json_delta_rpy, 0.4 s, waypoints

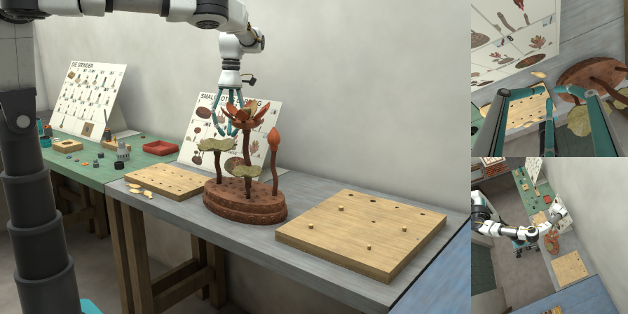R 590 -178 186, -15 -5 -99, -74 -66 15, 22, tips 0 -18 199, 15 8 199, -15 9 199. Base. Camera -303 -1208 543, 63 71 -31, 74 -68 -4

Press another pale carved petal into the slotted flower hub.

{"arm": {"position": {"x": 12.3, "y": 59.1, "z": -143.1}, "rotation": {"roll": 0.4, "pitch": -5.7, "yaw": 13.2}, "grip": 0.13, "thumb": {"thumb_x": 0.0, "thumb_y": -0.2, "thumb_z": 0.1}, "index": {"index_x": 0.3, "index_y": 0.1, "index_z": 0.1}, "middle": {"middle_x": -0.2, "middle_y": 0.2, "middle_z": 0.1}}, "base": {"forward": 0.1, "left": 0.0, "turn_left": 0.0}}
